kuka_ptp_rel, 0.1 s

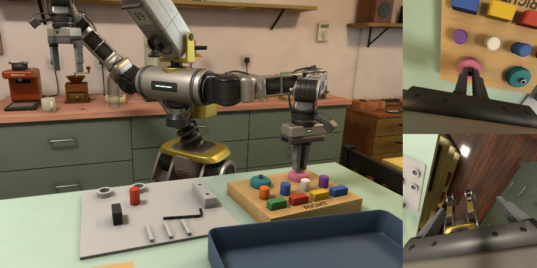R joints 154 38 -120 97 138 -99 50, 359 -186 323, 0 0 -100, 0 -100 0, 110. L joints 83 136 -81 127 -84 90 46, 131 506 77, 0 0 -100, 82 -57 0, 12. Torso joints 361. Base. Camera 1003 766 408, -80 -54 -27, -56 83 1

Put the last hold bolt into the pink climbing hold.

R: PTP_REL {A1 0.10, A2 -0.12, A3 0.09, A4 -0.37, A5 0.13, A6 -0.31, A7 -0.11}
L: PTP_REL {A1 0.02, A2 0.11, A3 0.46, A4 0.06, A5 0.26, A6 0.34, A7 -11.22}
L: GRIP(0.2)
SET_torso({t1 -2.1})
